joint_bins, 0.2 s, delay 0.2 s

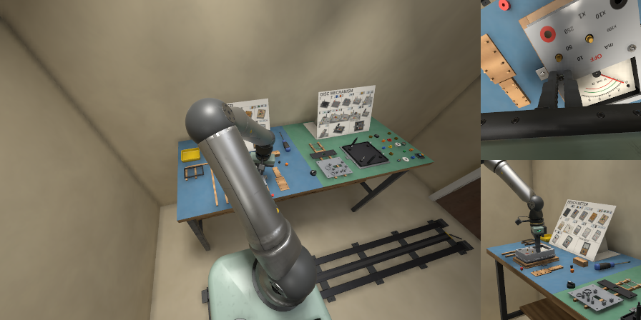R joints -33 43 -56 120 53 46 143, 466 -88 74, 0 0 -100, 34 94 1, 8. Torso joints 519. Base. Head -14 48. Camera 9 131 728, 64 -16 -75, -24 -97 0

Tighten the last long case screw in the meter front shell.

128 128 128 128 128 128 129 53 128 128 128 128 128 128
